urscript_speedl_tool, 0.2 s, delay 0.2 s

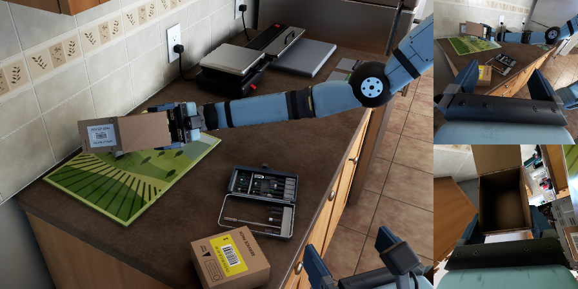R -132 532 772, -69 -25 -68, 14 88 -46, 79. L 171 416 327, -27 7 96, 96 -2 27, 94. Camera 661, 0 60 80, 100 0 0

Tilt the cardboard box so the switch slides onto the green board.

speedl(in_tool([-0.082, -0.068, -0.057, -0.27, 0.00, -0.47]), a=5) # right
rq_move(53) # right
speedl(in_tool([0.000, 0.000, 0.000, 0.00, 0.00, 0.00]), a=5) # left
rq_move(0) # left
